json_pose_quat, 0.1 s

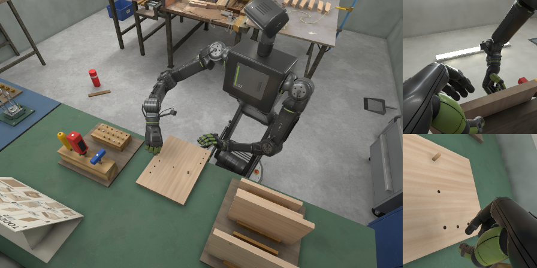R 557 -211 882, 23 -13 -96, 53 85 1, 7, tips 15 31 124, 15 62 125, 6 44 74, -10 40 66, -21 39 59. L 332 -102 794, 92 -40 4, 7 6 -100, 42, tips 15 -18 124, 20 -76 125, 4 -76 125, -12 -76 122, -27 -78 109. Base. Camera 951 303 1778, -54 -35 -77, -60 80 6
{"right": {"position": [0.557, -0.211, 0.882], "rotation": [0.132, 0.273, 0.952, -0.033], "gripper": 0.007, "thumb": [0.015, 0.031, 0.124], "index": [0.015, 0.062, 0.125], "middle": [0.006, 0.044, 0.074], "ring": [-0.010, 0.040, 0.066], "little": [-0.021, 0.039, 0.059]}, "left": {"position": [0.332, -0.102, 0.794], "rotation": [0.419, -0.356, 0.596, -0.586], "gripper": 0.042, "thumb": [0.015, -0.018, 0.124], "index": [0.020, -0.076, 0.125], "middle": [0.004, -0.076, 0.125], "ring": [-0.012, -0.076, 0.122], "little": [-0.027, -0.078, 0.109]}, "base": [0.000, 0.000, 0.000]}

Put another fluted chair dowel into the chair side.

{"right": {"position": [0.568, -0.263, 0.887], "rotation": [0.133, 0.273, 0.952, -0.035]}, "left": {"index": [0.021, -0.076, 0.125], "middle": [0.004, -0.075, 0.125], "ring": [-0.012, -0.077, 0.121]}, "base": [0.000, 0.000, -0.001]}
